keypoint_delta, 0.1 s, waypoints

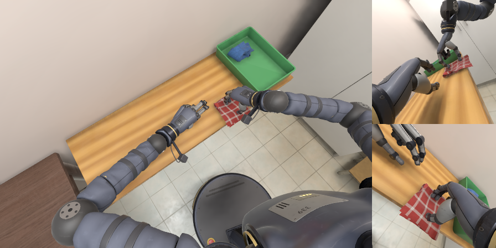R 195 721 343, -2 100 3, -64 -3 77, 46, tips 15 15 125, 24 76 125, 6 76 126, -9 40 66, -21 39 60. L 51 704 297, 50 71 50, -50 70 -50, 41, tips 14 -36 125, 21 -90 125, 4 -93 125, -10 -40 66, -21 -39 59. Base. Camera 751, -1 94 34, 100 1 0

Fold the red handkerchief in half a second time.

R535491446454505556464472546t500502500i500500500m500501500r500500500l500500500 L500500500498503498503497502t500500500i500501500m500500500r500500499l500500499 B500500499
